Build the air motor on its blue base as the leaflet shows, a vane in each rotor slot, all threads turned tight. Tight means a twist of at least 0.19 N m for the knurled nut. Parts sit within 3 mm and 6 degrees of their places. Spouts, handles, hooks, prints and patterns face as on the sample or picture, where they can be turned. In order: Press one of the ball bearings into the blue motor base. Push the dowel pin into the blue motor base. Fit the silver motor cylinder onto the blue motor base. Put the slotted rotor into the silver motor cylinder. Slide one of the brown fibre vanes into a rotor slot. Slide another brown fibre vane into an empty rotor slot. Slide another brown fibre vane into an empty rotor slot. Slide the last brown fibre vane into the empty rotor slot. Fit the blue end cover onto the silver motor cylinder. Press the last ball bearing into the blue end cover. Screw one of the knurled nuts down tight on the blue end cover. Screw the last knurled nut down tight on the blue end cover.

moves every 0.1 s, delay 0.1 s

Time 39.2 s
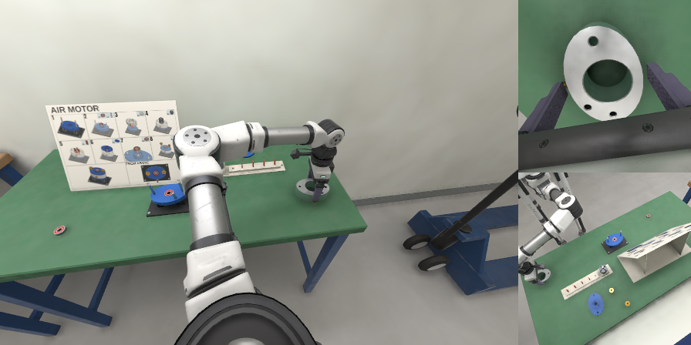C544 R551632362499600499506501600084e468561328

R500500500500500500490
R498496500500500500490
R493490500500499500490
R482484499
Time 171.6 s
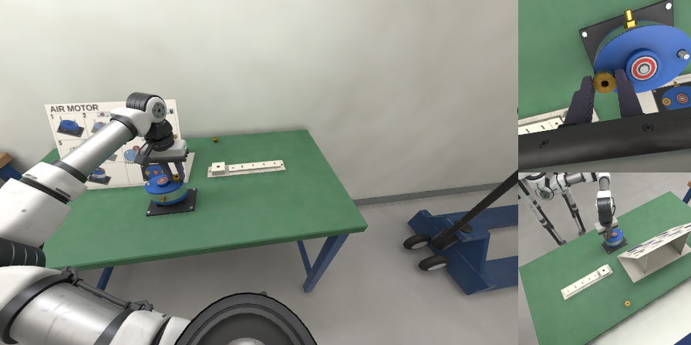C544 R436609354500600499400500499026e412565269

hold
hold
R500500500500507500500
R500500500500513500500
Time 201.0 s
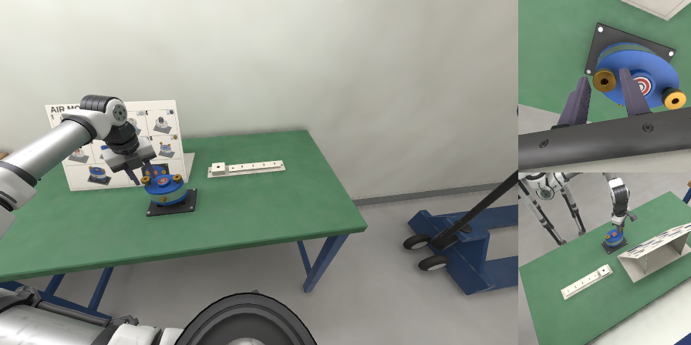C544 R413608351498600502579500561036e412554259

R500501500497500497500
R500500500498500499500
hold
hold
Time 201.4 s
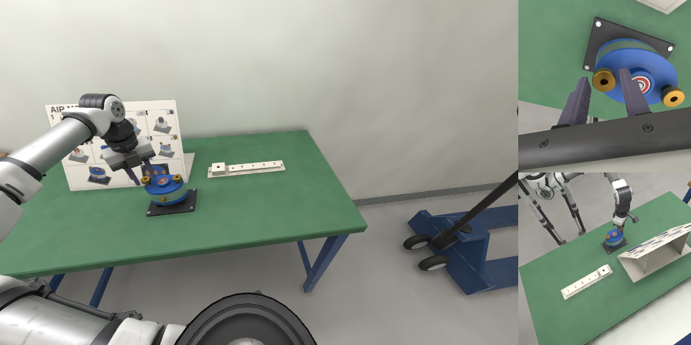C544 R413608351500600499579500561036e412555261

hold
R500500500500500500464
hold
hold
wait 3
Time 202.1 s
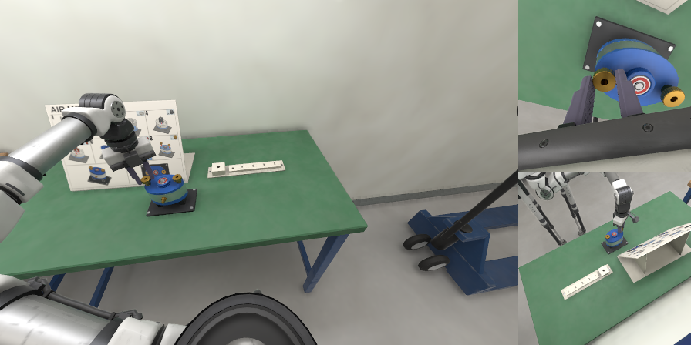C544 R413608351500600499579500561026e412555261

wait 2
R500501500500507500500
R500502500500517500500
R500502500500532500500
R500503500500545500500
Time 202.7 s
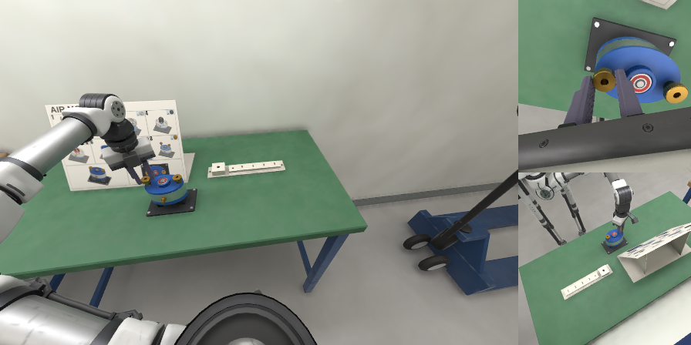C544 R413608351500600499588500547026e412556261

R499503500500552500500
R499503500500554500500
R500503500500554500500
R500503500500554500500
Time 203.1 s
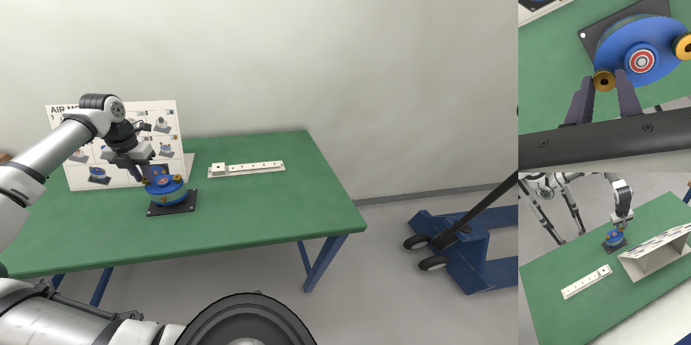C544 R413608351500600499597500475026e411559261

R500503500500554500500
R500503500500554500500
R500503500500554500500
R500503500500554500500
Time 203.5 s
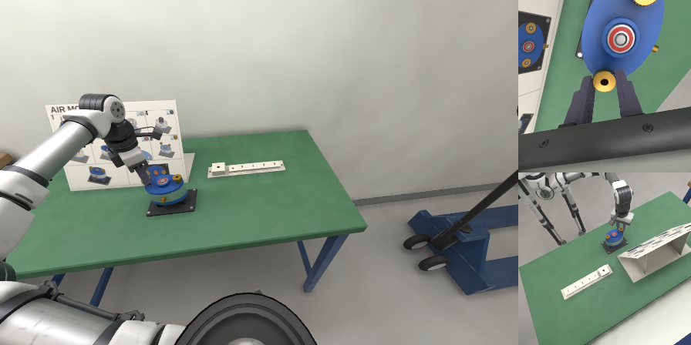C544 R413608351500600500551500414026e411562262

R500503500500554500500
R500503500500554500500
R501503500500554500500
R501503500500554500500
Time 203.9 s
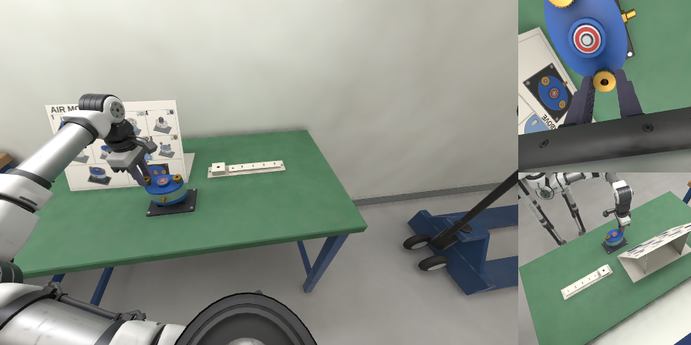C544 R413608351500600500476500403026e410565262

R501503500500554500500
R501503500499554500500
R501503500499554500500
R501503500500550499500
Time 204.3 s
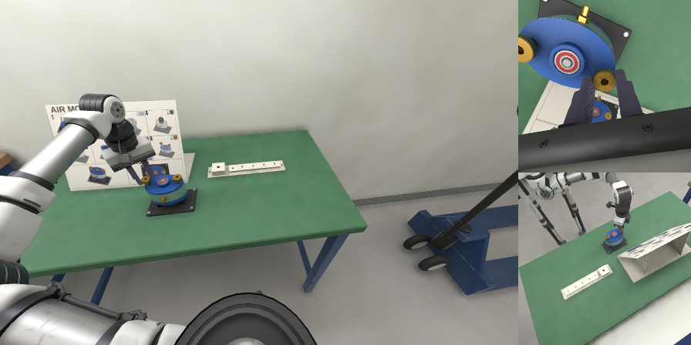C544 R413608351500600500415500448026e410567263

R501503500500532499500
R501503500500513500500
hold
hold
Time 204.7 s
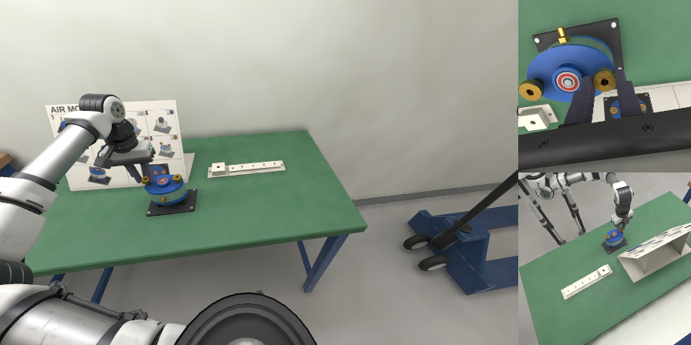C544 R413608351500600500401500484026e410568263

R501502500
R501501500499500499510
hold
hold
hold
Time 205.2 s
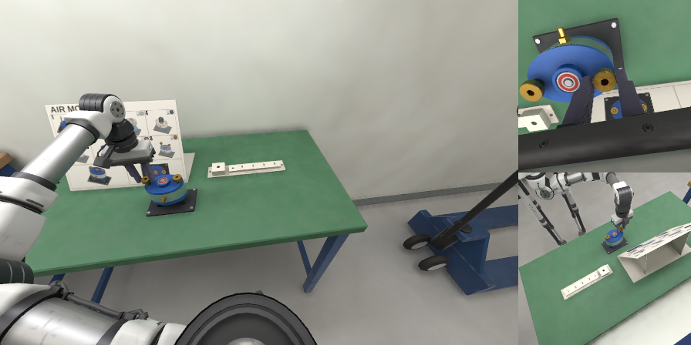C544 R413608351501600499401501484036e410568263

R500500500500496500500
R499500500500477500500
R499500500500457501500e502483496
R499499500500446501500
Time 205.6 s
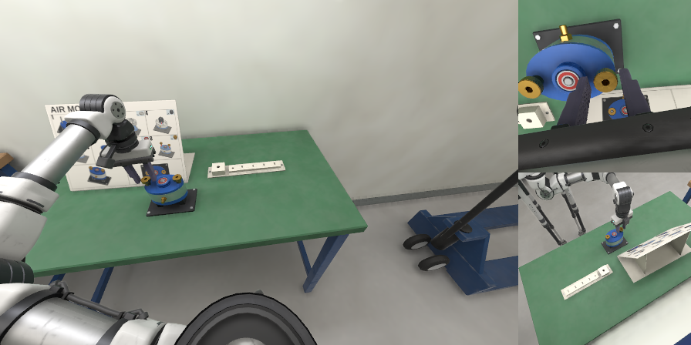C544 R413608351501600499407501463036e410565263

R500499499500444500500
R500500499500443500500
R500500500500443500500
R500500500500444500500
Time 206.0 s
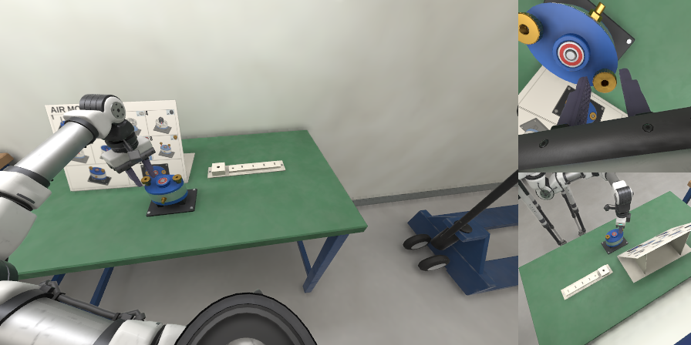C544 R413608351500600499464499407036e411560262

R500500500500444500500
R499500500500444500500
R500500500500444500500
R500500500500443501500
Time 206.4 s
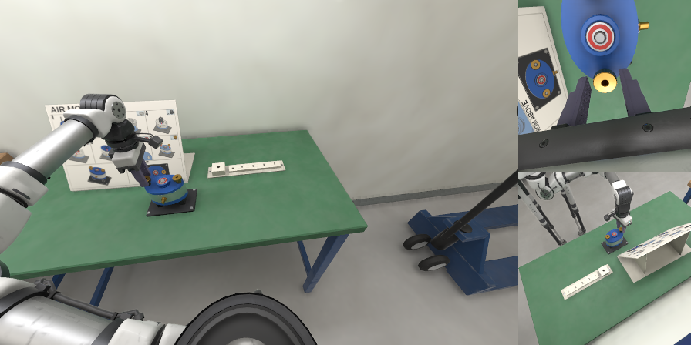C544 R413608351500600499543499410036e412557261

R500500500500443501500e502494499
R500499500500444500500
R500500500501444500500
R500500500501444500500
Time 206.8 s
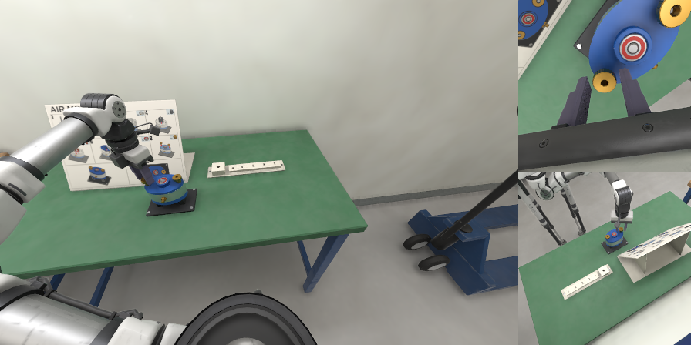C544 R413608351500600499596500471036e413553261

R500500500500444500500
R500499500500444500500
R500499500500444500500
R500500499500443500500e501496500
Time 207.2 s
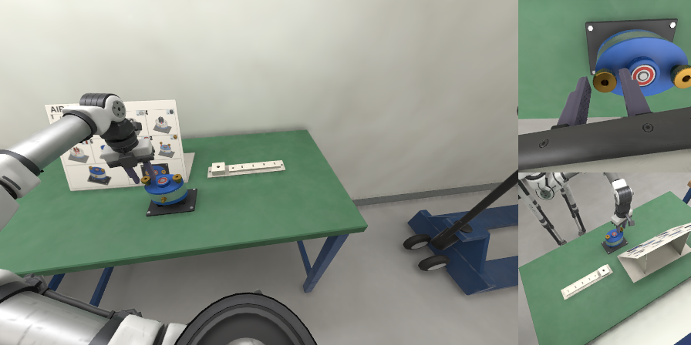C544 R413608351500600499587501550036e415548261

R500500500500443500500e497507500
R500501500500444500500
R500500500500444500500e501497500
R501500500500444500500e499503500
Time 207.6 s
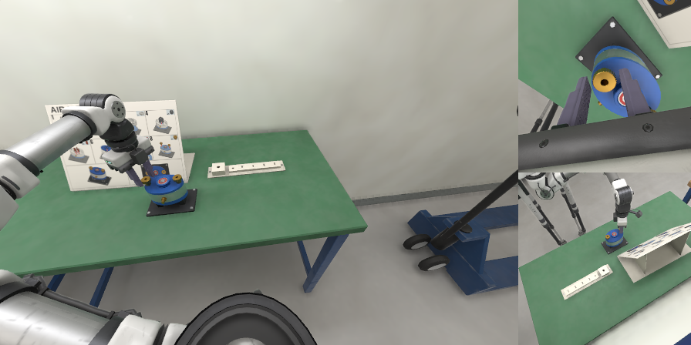C544 R413608351501600499532501595036e414550261

R500500501500444500500e499504500
R500500501500443500500
R500500500500443500500e501497500
R501500500500444500500e499502500
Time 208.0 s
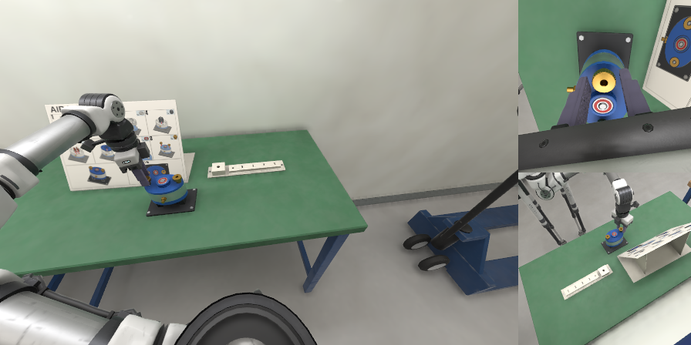C544 R413608351501600499443501582036e414549261

R500500500500448500500
R500500500500466500500
hold
hold
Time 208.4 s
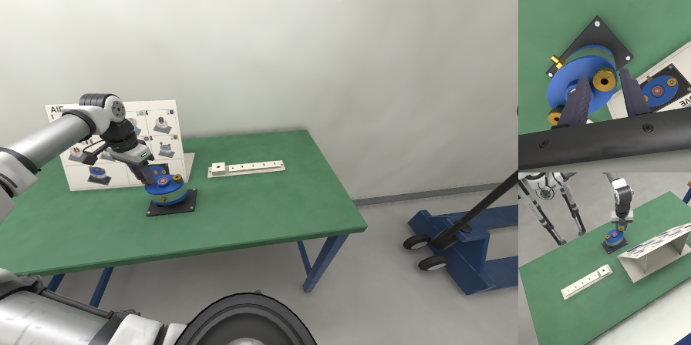C544 R413608351501600499406501535036e415548261

R499500500500500500464
hold
R500500500
hold
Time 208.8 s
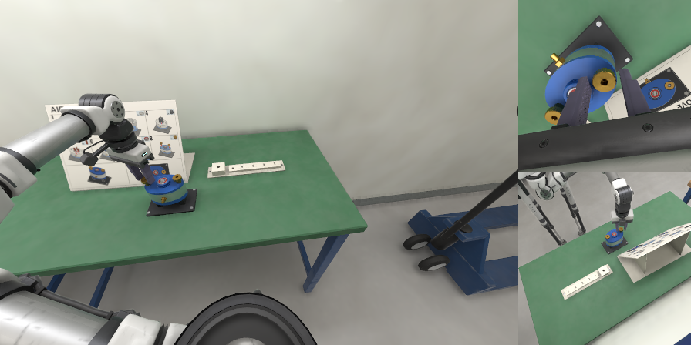C544 R413608351501600499406501535027e415548261

hold
hold
R500500500500504500500
R500500500500523500500
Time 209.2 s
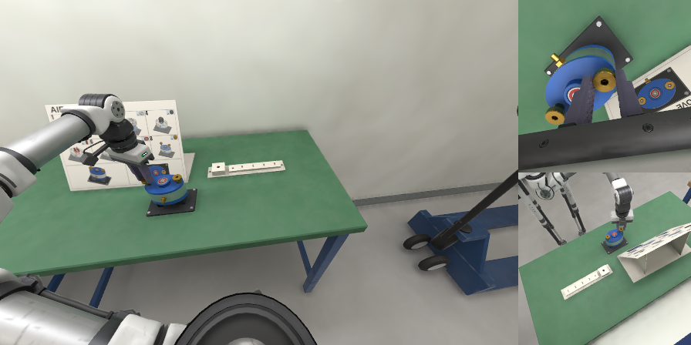C544 R413608351501600499407501537026e415548261

R500500500500544500500
R500500500500554500500
R500501500500556500500e495515502
R500501500500556500500
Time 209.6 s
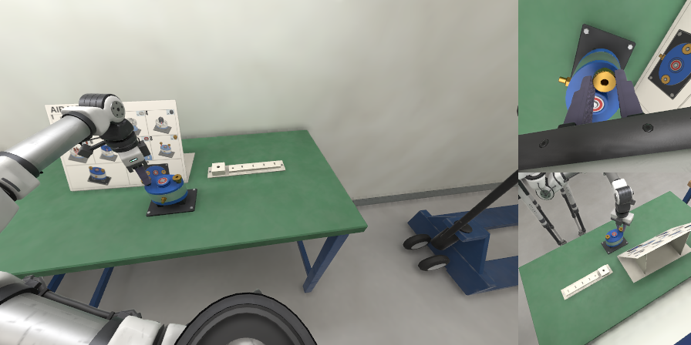C544 R413608351501600499454501589026e413553261

R500501500500556500500
R500501500500556500500
R500501500500557500500
R500501500500557500500
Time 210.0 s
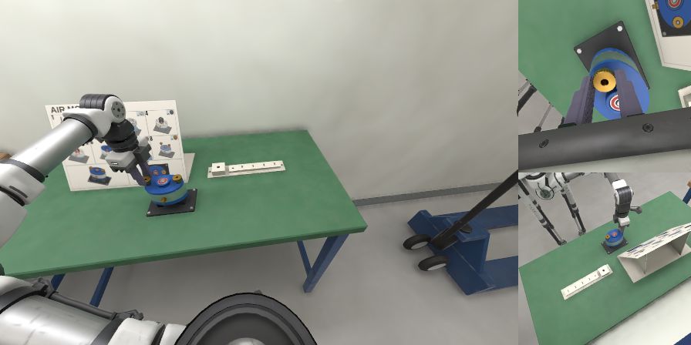C544 R413608351500600499523501597026e412556261

R500501500500556500500
R500501500500556500500
R500501500500557500500
R500501500500557500500
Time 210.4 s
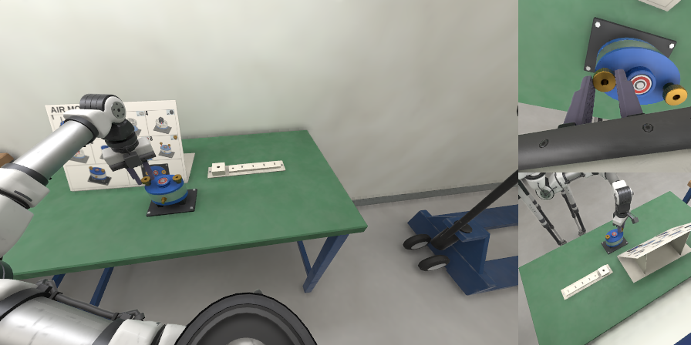C544 R413608351500600499592500539026e411561262

R500501500500556500500
R500501500500556500500
R500501500500556500500
R500501500500556500500
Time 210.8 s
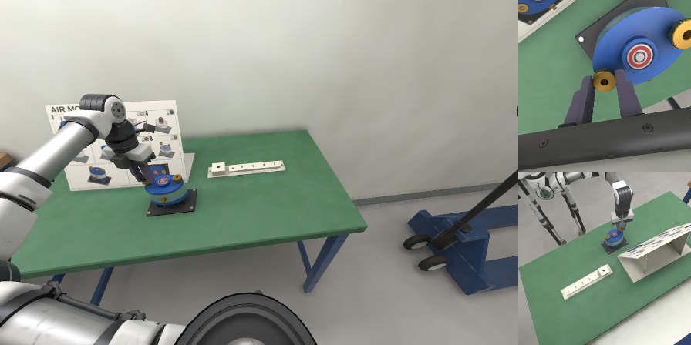C544 R413608351500600499592500460026e410563262

R500501500500557500500
R500501500500557500500
R500501500500556500500e500499500
R500501500500556500500e501494499
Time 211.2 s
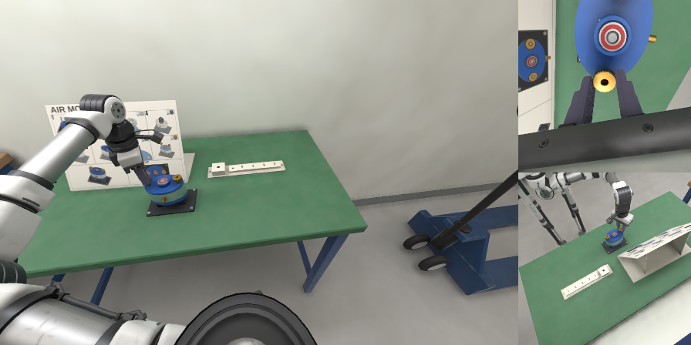C544 R413608351500600499533500405026e410565262

R501501500500556500500
R501501500500557500500
R501501500500557500500
R501501500500556500500
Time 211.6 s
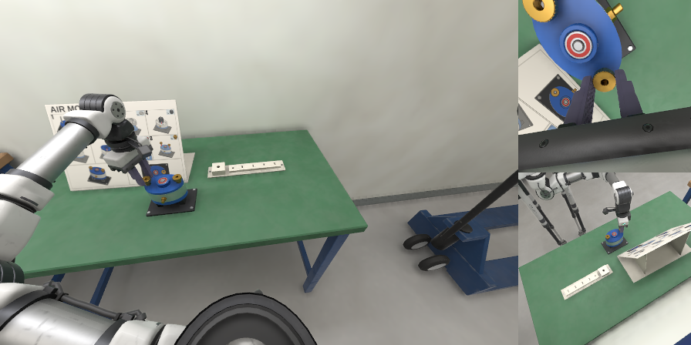C544 R413608351500600500453500412026e410565262

R501501500500556499500
R501501500500557499500
R501501500500553500500
R501501500500534500500
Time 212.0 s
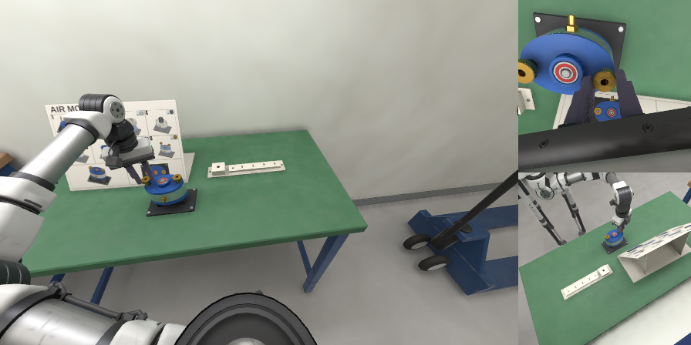C544 R413608351500600500404500473026e410567263

hold
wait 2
R501501500500500500510
R501501500500500500509
hold
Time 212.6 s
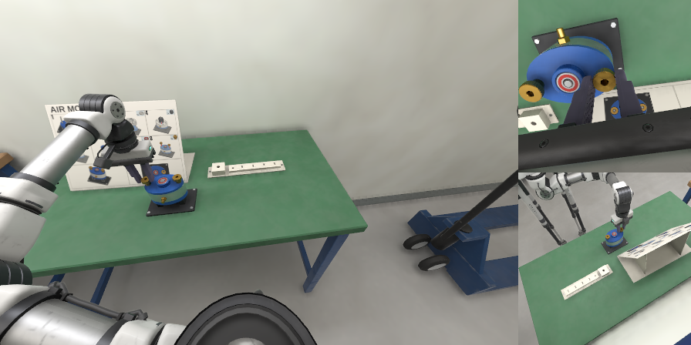C544 R413608351500600500401500484026e410567263

hold
hold
R499500500
R499500500500488500500
R500500500500466500500
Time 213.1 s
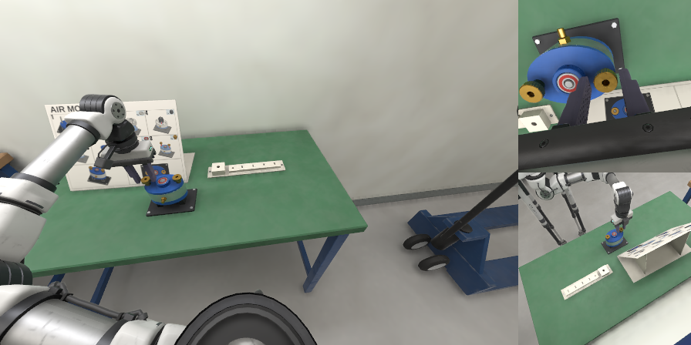C544 R413608351500600500402500482035e410567263

R500500500500450500500e502483497
R500499500500444500500
R500499500500443500500
R500500500500443500500
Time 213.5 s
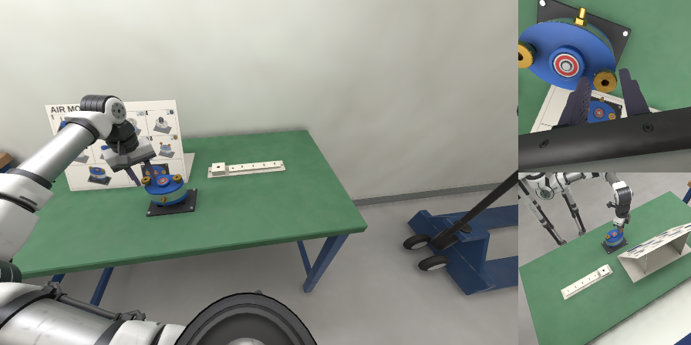C544 R413608351500600500437500422035e411562262

R499500500500444500500
R499500499500444500500
R500500500500444500500e503488498
R500500500500444500500
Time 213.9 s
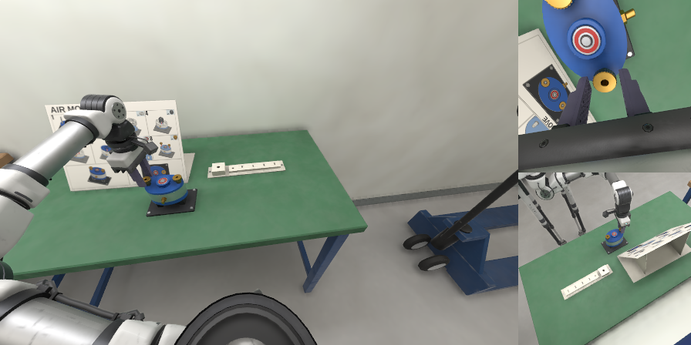C544 R413608351500600499514499401035e412558261

R500499500500443500500
R500500500501443500500e500498499
R500500500500444500500
R500500500500444500500
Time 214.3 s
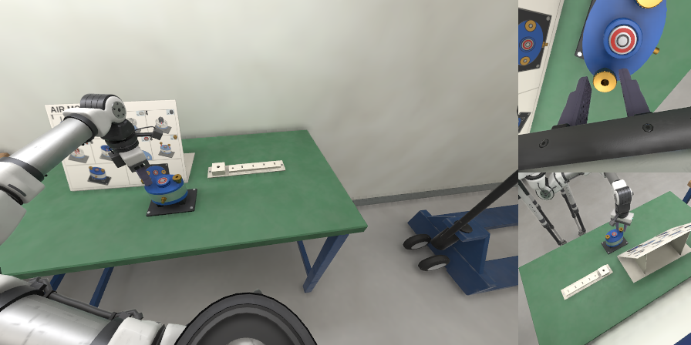C544 R413608351500600499582500443035e412556261

R500499500500444500500
R500500500500444500500
R500500500500444500500
R500500501500444501500
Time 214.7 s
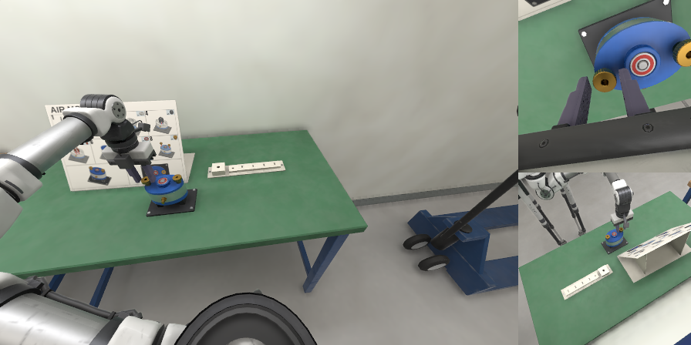C544 R413608351500600498598500521035e414551261

R500500500500443501500e502494500
R500500500500443500500e499503499
R500500500500444500500e498506499
R500500500500444500500
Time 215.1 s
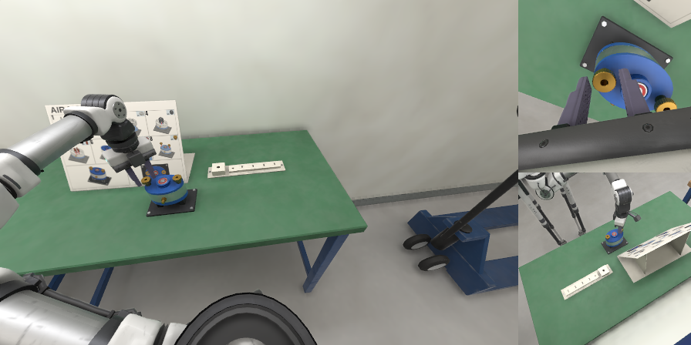C544 R413608351500600498550501586035e414551261

R501500500500444500500e501498499
R500500500500444500500e499503499
R500500500500444500500
R500500500500443500500
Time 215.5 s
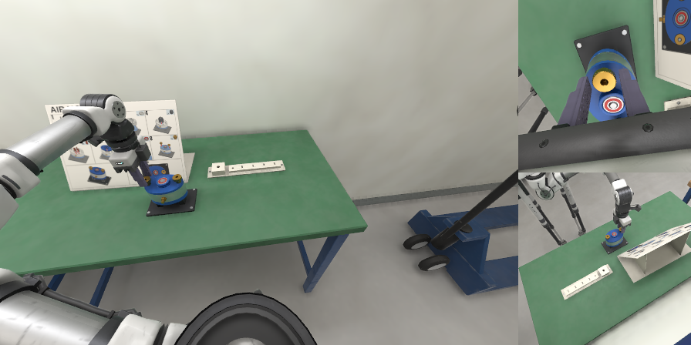C544 R413608351501600499472502596035e414550261

R500499500500443500500
R500499500500444500500e504489500
R500500500500456500500
R500500500500478500500
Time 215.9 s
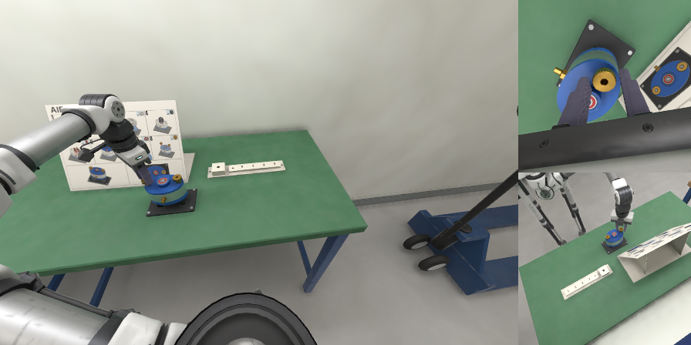C544 R413608351501600499411501546035e416545261

R500500500500494500500
hold
R500500500500500500465
hold
R500500500
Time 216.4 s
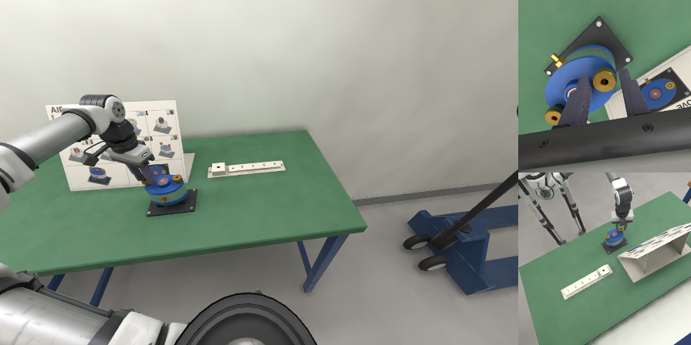C544 R413608351501600499406501535035e416545261

hold
hold
hold
R500500500500513500500
